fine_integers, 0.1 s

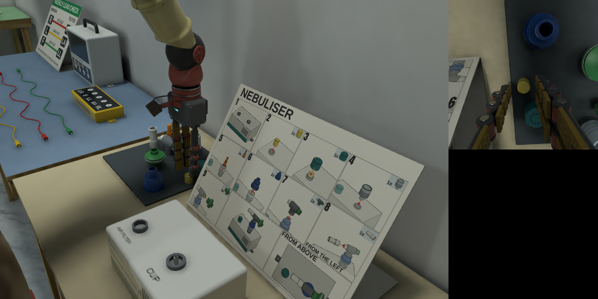R 601 167 59, -1 1 -100, 0 100 0, 36. Camera 198 -529 550, 52 70 -49, 81 -59 1
60093,16667,5947,-77,-31296,-79,3561

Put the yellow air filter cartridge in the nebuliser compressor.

60121,16726,4149,-66,-31330,-78,3561
